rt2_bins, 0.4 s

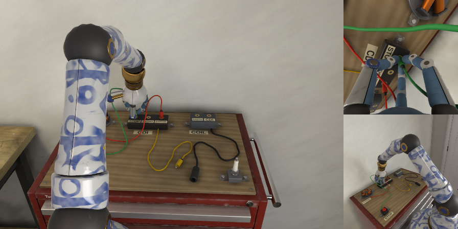R 641 -5 47, 31 9 -95, 95 -3 31, 8, tips 0 -12 145, 11 6 145, -9 8 145. Base. Camera -281 -185 620, 85 4 -53, 5 -100 0

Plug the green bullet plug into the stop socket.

0 128 128 132 128 128 128 255 128 127 129 129 129 129 126 129 130 128 128 128
